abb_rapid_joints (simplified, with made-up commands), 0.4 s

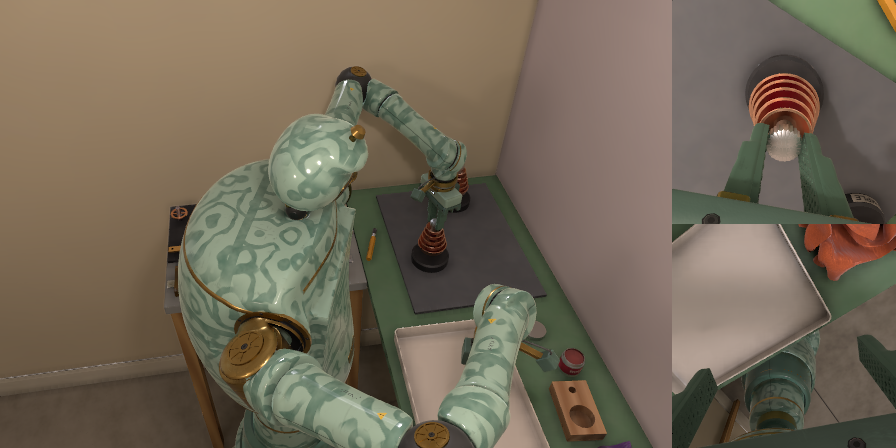R joints 119 33 -107 115 -101 94 -131, 395 -115 263, 0 0 -100, 0 -100 0, 110. L joints 52 96 -61 131 111 -92 102, 295 409 153, 1 0 -100, -61 79 -1, 25. Torso joints 392. Base. Camera 247 -686 1168, -14 71 -69, 98 19 0
T_ROB_R: MoveAbsJ [119.2,32.7,-107.2,114.9,-100.8,94.1,-130.9], v10, fine, tool0;
T_ROB_R: g_MoveTo 110.0;
T_ROB_L: MoveAbsJ [52.3,96.2,-61.2,131.5,111.3,-91.8,102.0], v10, fine, tool0;
T_ROB_L: g_MoveTo 24.9;
Set_torso [391.7];
Set_base [0.0,0.0,0.0];

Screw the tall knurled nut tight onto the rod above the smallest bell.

T_ROB_R: MoveAbsJ [119.2,32.7,-107.2,114.8,-100.8,94.1,-131.0], v10, fine, tool0;
T_ROB_L: MoveAbsJ [51.8,96.0,-60.8,131.0,111.7,-91.8,49.3], v10, fine, tool0;
T_ROB_L: g_MoveTo 21.7;
Set_base [0.1,-0.1,0.0];
